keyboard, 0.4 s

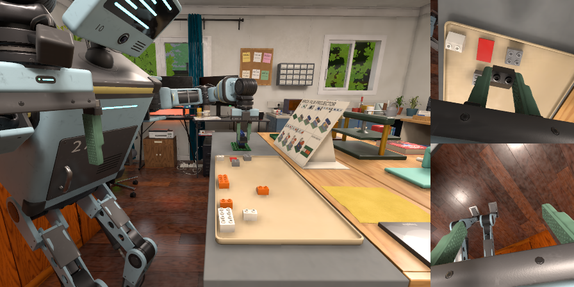R -203 95 243, 0 100 1, -41 1 -91, 110. L 122 187 872, -1 100 0, 100 1 3, 30. Base. Camera 1097, 0 24 97, 100 -1 0

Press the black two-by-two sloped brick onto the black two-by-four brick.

L> d10 r8 w95 e1 x30
